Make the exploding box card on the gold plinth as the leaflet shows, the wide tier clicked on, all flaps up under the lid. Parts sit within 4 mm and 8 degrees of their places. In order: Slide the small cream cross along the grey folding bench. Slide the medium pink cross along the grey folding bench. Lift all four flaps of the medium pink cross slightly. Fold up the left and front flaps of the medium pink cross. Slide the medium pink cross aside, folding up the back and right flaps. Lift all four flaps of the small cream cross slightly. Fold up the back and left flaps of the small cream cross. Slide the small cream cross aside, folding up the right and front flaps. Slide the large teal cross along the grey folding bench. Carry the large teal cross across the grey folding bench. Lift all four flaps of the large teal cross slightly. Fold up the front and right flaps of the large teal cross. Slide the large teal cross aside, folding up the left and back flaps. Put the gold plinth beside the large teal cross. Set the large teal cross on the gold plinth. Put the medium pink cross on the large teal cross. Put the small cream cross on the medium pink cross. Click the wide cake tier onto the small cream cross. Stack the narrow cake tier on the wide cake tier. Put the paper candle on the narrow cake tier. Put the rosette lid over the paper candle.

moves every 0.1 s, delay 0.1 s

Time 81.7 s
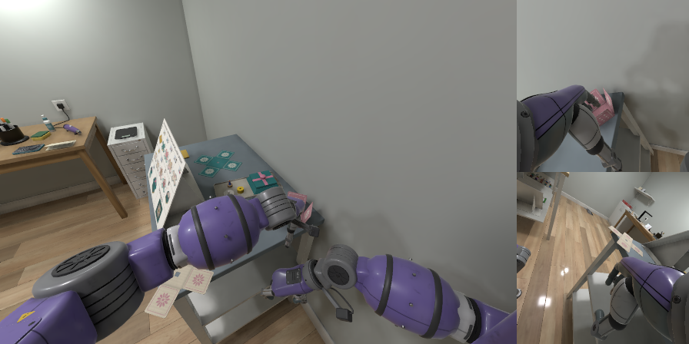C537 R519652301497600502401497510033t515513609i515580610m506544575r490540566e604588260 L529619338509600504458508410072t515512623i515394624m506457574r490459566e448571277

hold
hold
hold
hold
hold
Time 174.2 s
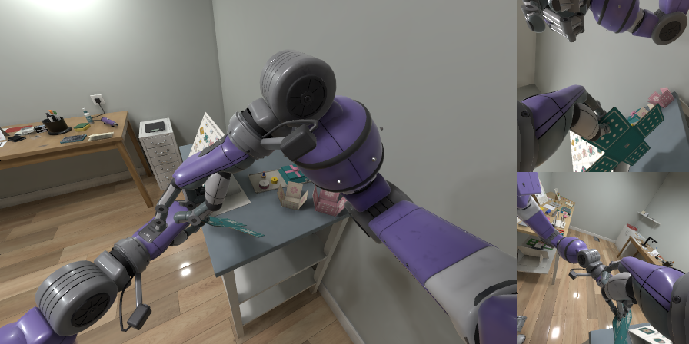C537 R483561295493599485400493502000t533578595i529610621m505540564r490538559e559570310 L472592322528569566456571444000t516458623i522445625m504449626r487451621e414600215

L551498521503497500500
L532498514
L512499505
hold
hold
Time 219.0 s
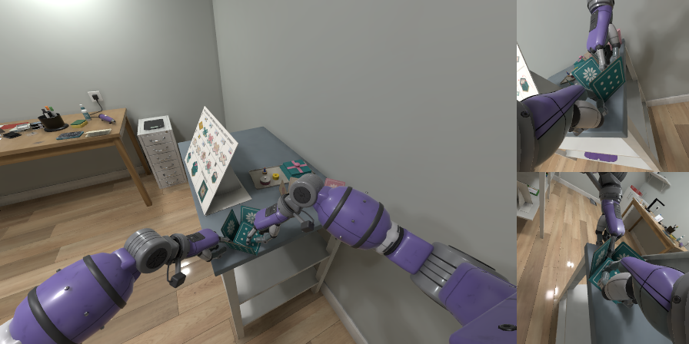C537 R511630334511599499402511514000t532578595i529611621m505540564r490537559e586587287 L470638323511599503440509420000t532422594i529390621m505460564r491463559e409584241

R531483491i500501499
R544481488i500502499
R545487487i500499500
R537480489
R528464492
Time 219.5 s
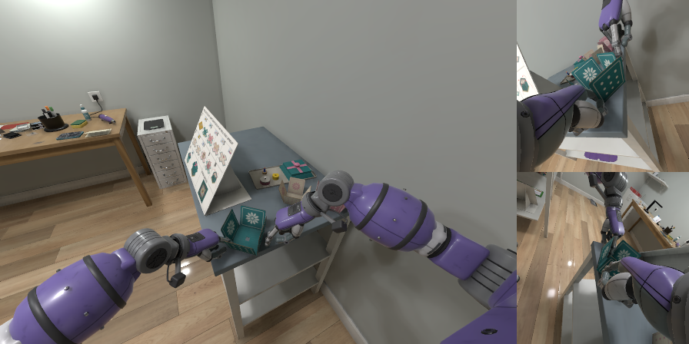C537 R527623329510599499402510514000t532578595i529611621m505540564r490537559e599580281 L470638323511599503440509420000t532422594i529390621m505460564r491463559e409584241

R515467496
R506484499
R500497500
hold
hold
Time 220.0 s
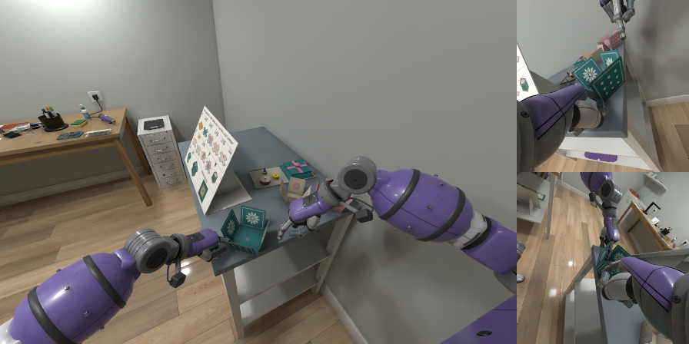C537 R533613327510599499401510514000t532578595i529610621m505540564r490537559e607571279 L470638323511599503440509420000t532422594i529390621m505460564r491463559e409584241

hold
R500493501 L510504504
R500487501 L521504509
R501489501 L528504512e520502521
L528505512i501503501
L529505512i501502500
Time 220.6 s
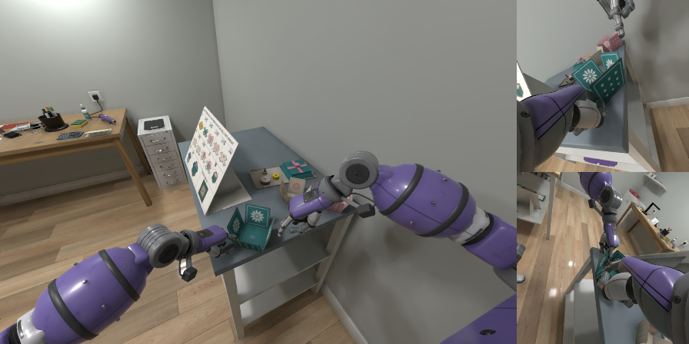C537 R533609327511599499401511514000t532578595i529610621m505540564r490537559e607570280 L476638326511599503440509420000t532422594i527394623m505460564r491463559e413585246

L529505511i502501500
L528504512
L528504512i502500500
L529504512i501501500
L527500510i501501500
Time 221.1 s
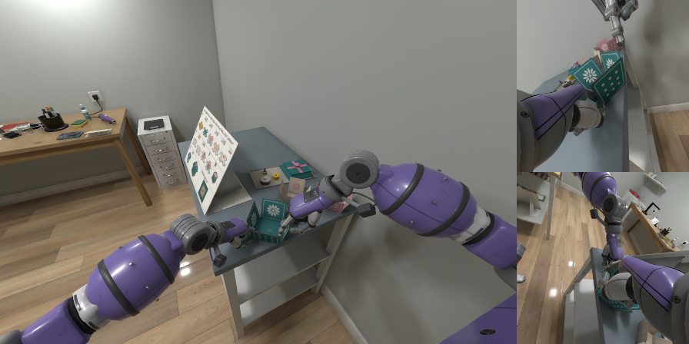C537 R533609327511599499402511514000t532578595i529610621m505540564r490537559e607570280 L490638333511599503440509420000t532422594i529393622m505460564r491463559e424587255

L517485503
L507468495
L500455491i500498500
L498453490i499497500e484484505
L497453492e486481508
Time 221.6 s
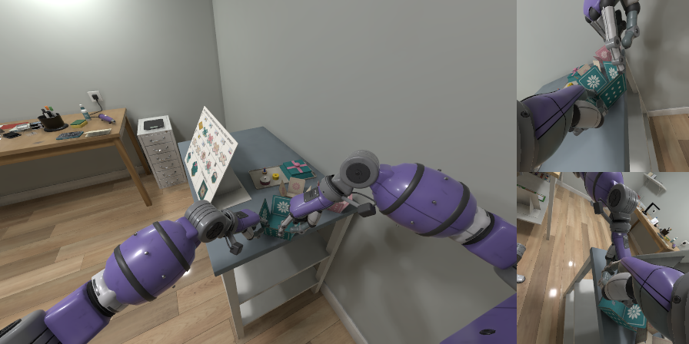C537 R533609327511599499401511514000t532578595i529610621m505540564r490537559e607570280 L497627333510600502440507420000t532422594i530393622m505460564r491463559e427584259

L498456494
L499471497
hold
hold
hold
